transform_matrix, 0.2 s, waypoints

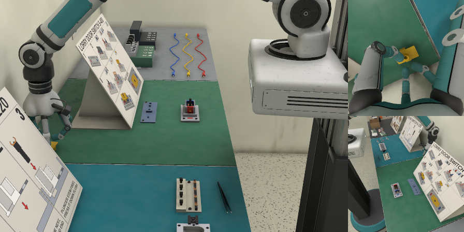R 706 35 852, 0 0 -100, 99 11 0, 24, tips 0 -20 132, 112 -37 130, 12 16 132, -12 16 132, -113 -37 129. Camera 233 1071 1442, 10 -90 -43, -99 -12 1
matrix: -0.110 0.994 0.000 0.706 0.994 0.110 0.002 0.035 0.002 0.000 -1.000 0.852; gripper: 0.024; thumb: 0.000 -0.020 0.132; index: 0.112 -0.037 0.130; middle: 0.012 0.016 0.132; ring: -0.012 0.016 0.132; little: -0.113 -0.037 0.129

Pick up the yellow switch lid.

matrix: -0.110 0.994 -0.001 0.706 0.994 0.110 0.002 0.035 0.002 0.000 -1.000 0.837; index: 0.112 -0.036 0.130; middle: 0.011 0.015 0.132
